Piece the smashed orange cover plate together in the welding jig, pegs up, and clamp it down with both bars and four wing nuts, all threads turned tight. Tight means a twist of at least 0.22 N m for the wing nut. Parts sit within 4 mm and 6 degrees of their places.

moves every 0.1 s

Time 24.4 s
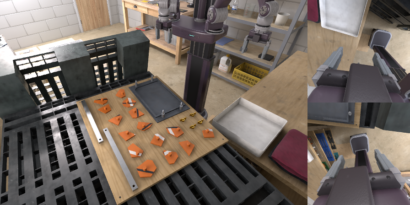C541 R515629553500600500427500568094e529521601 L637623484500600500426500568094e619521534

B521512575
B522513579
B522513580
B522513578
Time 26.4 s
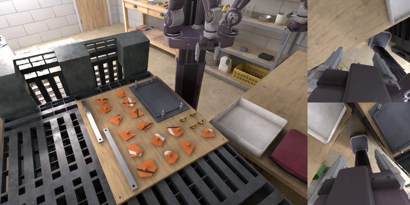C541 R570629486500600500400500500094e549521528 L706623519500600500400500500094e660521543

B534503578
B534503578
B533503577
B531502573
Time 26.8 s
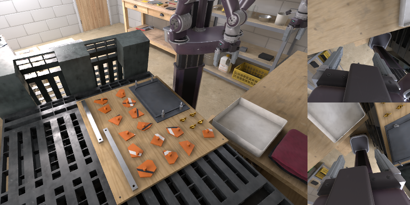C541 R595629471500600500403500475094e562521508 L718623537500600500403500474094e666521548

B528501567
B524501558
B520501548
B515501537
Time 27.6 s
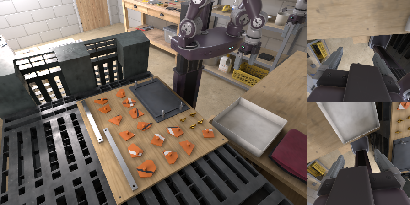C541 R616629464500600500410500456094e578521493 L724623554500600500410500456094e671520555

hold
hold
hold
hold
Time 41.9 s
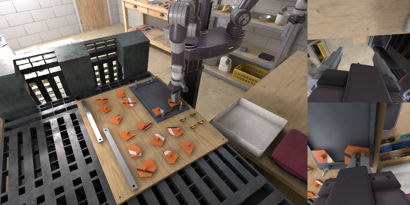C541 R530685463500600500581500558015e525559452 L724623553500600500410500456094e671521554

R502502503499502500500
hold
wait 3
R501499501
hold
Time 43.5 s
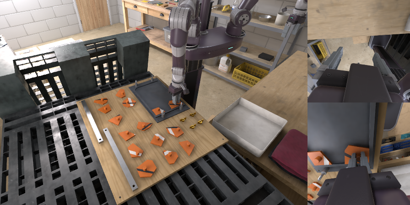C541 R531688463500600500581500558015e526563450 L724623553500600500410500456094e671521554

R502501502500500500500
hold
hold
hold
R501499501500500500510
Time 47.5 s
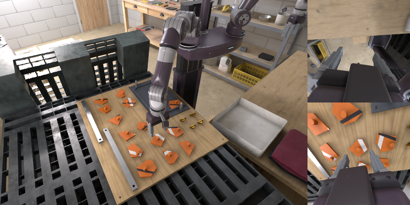C541 R500677395500600500587501549050e520572442 L724623553500600500410500456094e671521554

R499526501
R499522501
R500518501
R501514501
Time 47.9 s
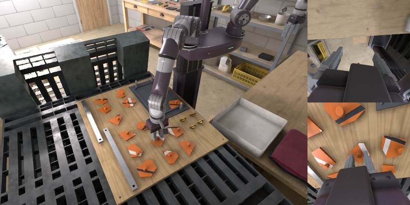C541 R499688395500600500587500549031e519581440 L724623553500600500410500456094e671521554

R501508501
hold
hold
R501498502499501500470
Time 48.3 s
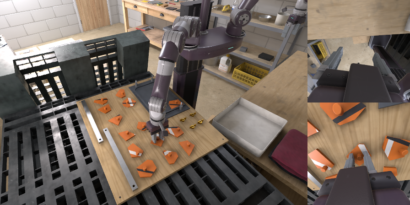C541 R500690395500600500587500549031e519583440 L724623553500600500410500456094e671521554

hold
R500499502500500500500
hold
hold
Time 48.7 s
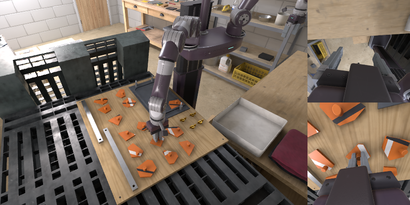C541 R500690395500600500587501549015e519582440 L724623553500600500410500456094e671521554

hold
R500490506500497500500
R500480512500493500500
R500468523500487500500
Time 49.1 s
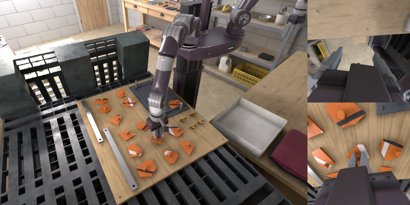C541 R500685398500600499583501555015e519578441 L724623553500600500410500456094e671521554

R500463534500481500500
R500468547501474500500
R500478557501468500500
R499488566501463500500
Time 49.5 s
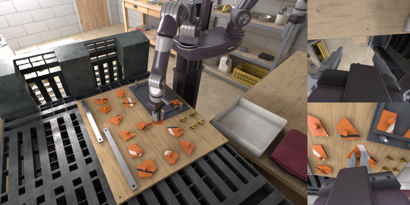C541 R500674415499600498560502580015e518558450 L724623553500600500410500456094e671521554

R499496571501459500500
R499499573502458501500
R500499574502457501500
R500499574501457500500
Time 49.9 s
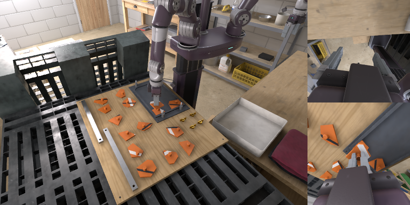C541 R500673448499600498496502600015e513549461 L724623553500600500410500456094e671521554

R499500574501458500500
R499500574501458500500e475496533
R501500574501457500500e472498538
R500500573501457500500e474500548
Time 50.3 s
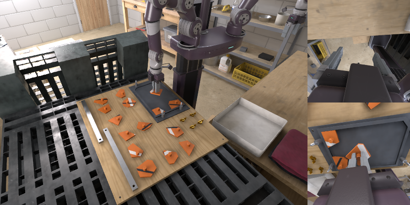C541 R500673478500600498439502579015e502547477 L723623553500600500410500456094e672520554

R498500572501458501500e475502554
R500505568502461501500e474508555
R500511562502464501500
R500519552502470501500
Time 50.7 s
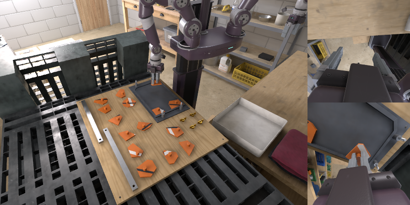C541 R501676502500600498409501540015e492550502 L724623553500600500410500456094e671521554

R500524541502477501500
R501522528502484500500
R502516517501490500500
R501509509501495500500
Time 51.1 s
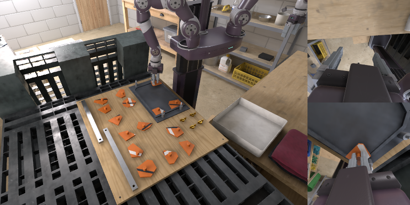C541 R501685514500600499401500515015e486559515 L724623553500600500410500456094e671521554

hold
hold
hold
hold
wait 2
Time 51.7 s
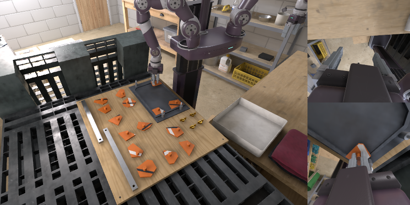C541 R501685515500600500401500515015e486560516 L724623553500600500410500456094e671521554

R500501501
R500503502499500501500
R501505502
R501506502
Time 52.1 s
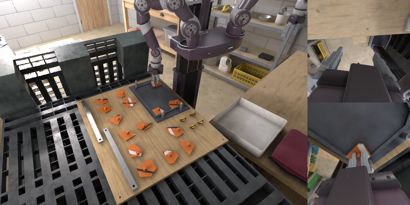C541 R501687515500600499401500515015e485562517 L724623553500600500410500456094e671521554

R501505502
R501502503
R501501503
hold
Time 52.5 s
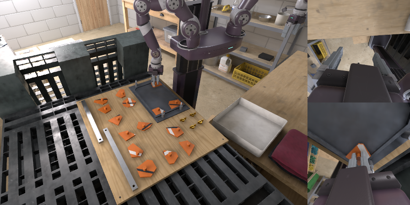C541 R501688515499600499401500515015e485564517 L724623553500600500410500456094e671521554

hold
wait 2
R500500502500500500510
R500500502500500500508
hold
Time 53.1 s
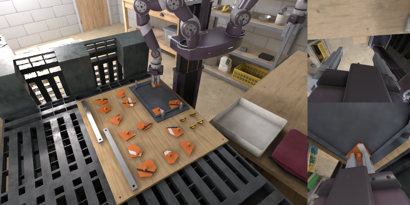C541 R501688516499600499401500514023e485564518 L724623553500600500410500456094e671521554

R501499501
hold
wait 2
R500491501
R500482500
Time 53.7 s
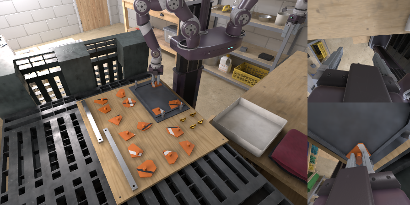C541 R501687516499600499401500515023e485562517 L724623553500600500410500456094e671521554

R501475497
R504473491
R507479480
R509488469
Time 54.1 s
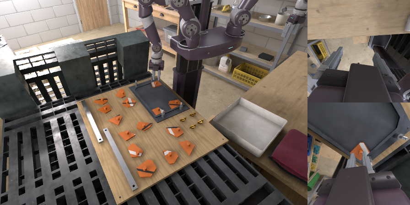C541 R502677511499600499401499515023e490552511 L724623553500600500410500456094e671521554

R512496456500501499500
R516499446
R518500437
R520499432
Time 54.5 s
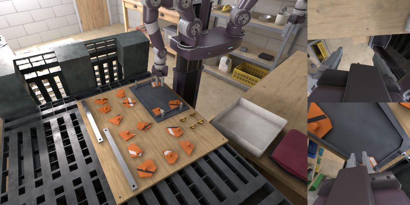C541 R507676489500600501401500516023e499550483 L723623553500600500410500456094e671521554

R521499430498501500500
R521500429498501500540
R520500429498501499540
R520499429499500499533
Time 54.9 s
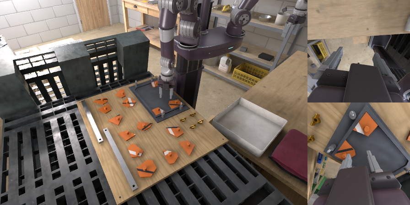C541 R516676458499600500401499517063e518549461 L724623553500600500410500456094e671521554

R519499429
R519500431499500500500
R521500434
R519499439498501499500
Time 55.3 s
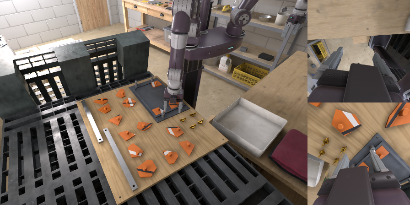C541 R522676429499600501401499517066e530553450 L724623553500600500410500456094e671521554

R515499450
R512499461
R508499474
R505499484
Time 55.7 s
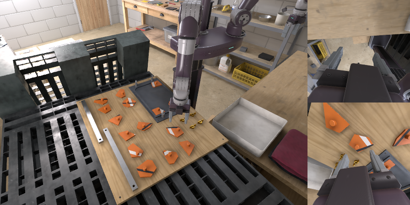C541 R527676411500600500402500518066e535558445 L724623553500600500410500456094e671521554

R503499493
hold
hold
hold
hold
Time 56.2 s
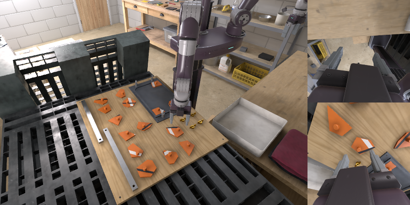C541 R528676409500600499402500518066e536558444 L724623553500600500410500456094e671521554

R500511501500500500464
R500523501
R500526502
R500522501
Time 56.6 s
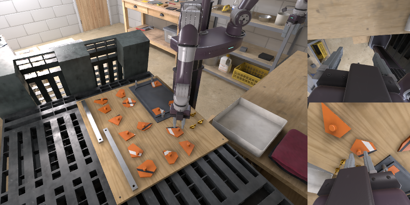C541 R527683409500600500402500518030e535565442 L724623553500600500410500456094e671521554

R500518502
R501515502
R501508502
hold
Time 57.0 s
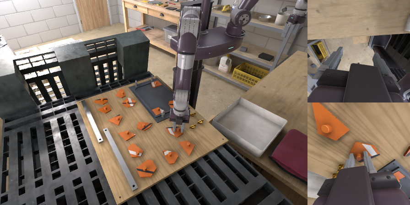C541 R527690409500600500402500518030e535570440 L724623553500600500410500456094e671521554

R500499501
R500499501499500500470
hold
hold
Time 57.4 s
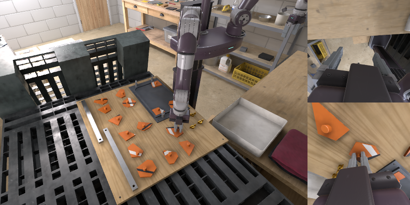C541 R527690409500600499402500518015e535570440 L724623553500600500410500456094e671521554

hold
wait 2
R499489506500501501500
R497477513
R495465523500502500500
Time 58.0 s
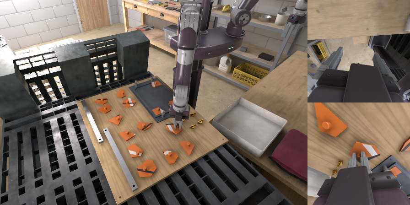C541 R526684412499600498402500519015e534566442 L724623553500600500410500456094e671521554

R492459534501503499500
R488463548501504500500
R485474558501505500500
R484494562501505500500
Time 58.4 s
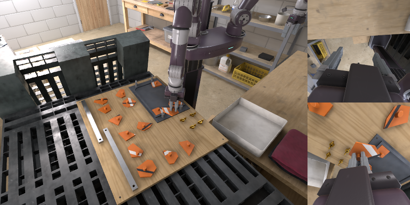C541 R522671432500600498403500525015e530549453 L724623553500600500410500456094e671521554

R485511561501505500500
R487524553501505500500
R490529542501504500500
R494526530
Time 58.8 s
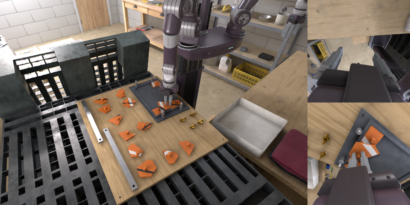C541 R517681452500600499405500531015e521553457 L724623553500600500410500456094e671521554

R497520519500502500500
R499511510
hold
hold
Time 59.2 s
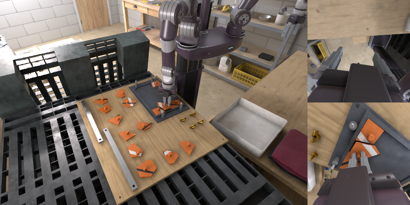C541 R516685455500600499405500532015e517559456 L724623553500600500410500456094e671521554

hold
hold
R500499502
hold
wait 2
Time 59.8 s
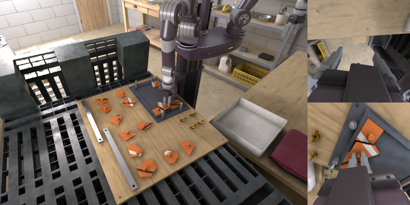C541 R516685456500600499405500532015e517559457 L724623553500600500410500456094e671521554

R500501501
R500502501500499500500
R500505501
R500506501
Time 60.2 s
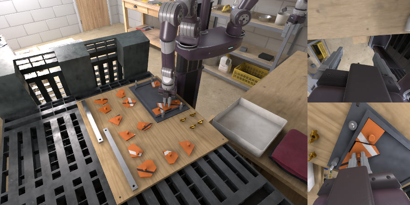C541 R516687455500600499405500531015e517560456 L724623553500600500410500456094e671521554

R501504500
R503502500
R503501500
hold
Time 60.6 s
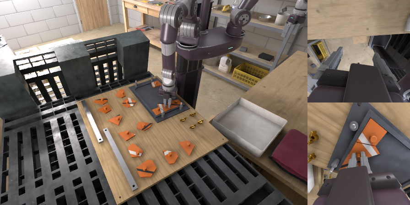C541 R517688455500600499405500532015e517562455 L724623553500600500410500456094e671521554

hold
hold
hold
R501499501500500500510
R501499501500500500508
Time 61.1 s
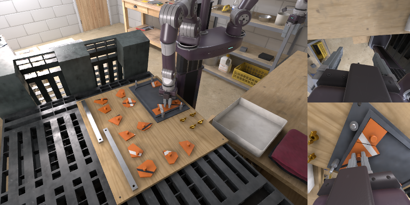C541 R517688455500600499405500532025e517562455 L724623553500600500410500456094e671521554

hold
hold
hold
hold
R500491501
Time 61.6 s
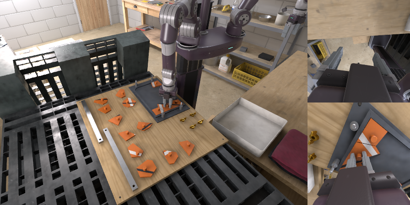C541 R517688455500600499405500532023e517562455 L724623553500600500410500456094e671521554

R500482501
R498474499500501500500
R494472495500502500500
R488478487500504500500
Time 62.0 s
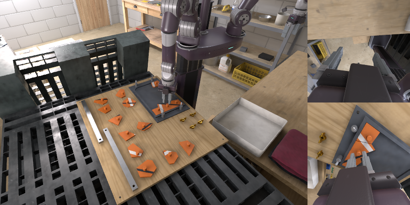C541 R515678453500600499406500533023e519552459 L724623553500600500410500456094e671521554

R482488481501506500540
R475496472500508499540
R469499466500510499540
R464499461500512500515
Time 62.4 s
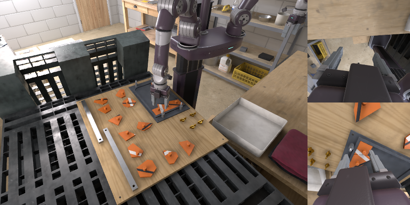C541 R503676440501600500411501545065e516552459 L724623553500600500410500456094e671521554

R462499458499513501500
R463499459499512501500
R466499463499511501500
R472499470499509501500
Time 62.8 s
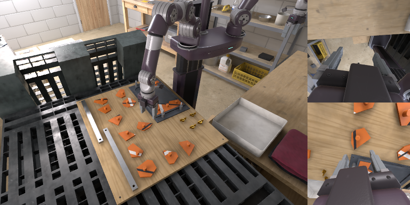C541 R487676424500600500420500560067e510559455 L724623553500600500410500456094e671521554

R478499477499507500500
R486499484499504500500
R492499491500503501500
R497499497
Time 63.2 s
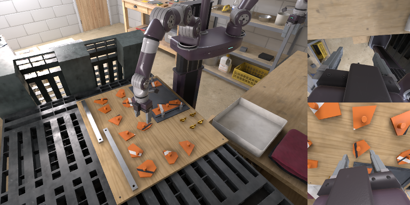C541 R482676418500600500424500565067e508564453 L724623553500600500410500456094e671521554

hold
hold
hold
hold
R501511501499500500464
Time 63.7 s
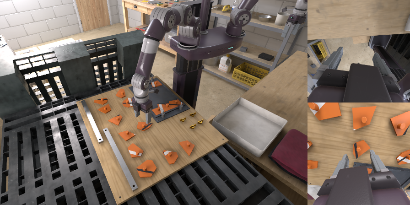C541 R482676418499600500424499565067e508564453 L724623553500600500410500456094e671521554

R501523501
R501526502
R501522502
R501518502
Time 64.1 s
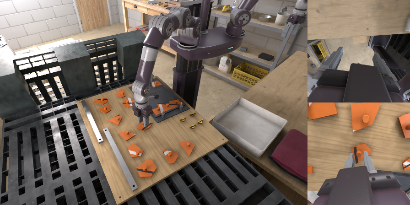C541 R482686417499600499424500565031e506572451 L724623553500600500410500456094e671521554

R501515502
R500508501
hold
hold
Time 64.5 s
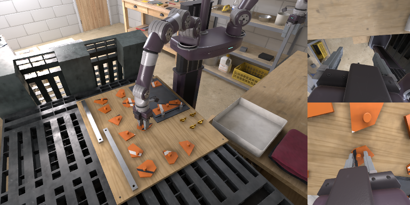C541 R482690417499600499424500565031e506576450 L724623553500600500410500456094e671521554

R501499501500499500470
R501499501
hold
hold
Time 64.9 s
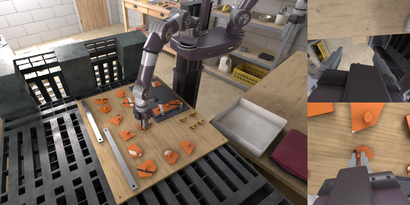C541 R482690417499600499423500564015e506576450 L724623553500600500410500456094e671521554

hold
hold
R501494502
R501489504499497500500
R502487508500491500500
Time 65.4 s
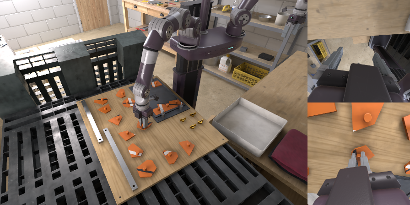C541 R482688418499600499421500562015e506574451 L724623553500600500410500456094e671521554

R504489513500484500500
R505493519500475500500
R506497525500466500500
R508499531501457500500
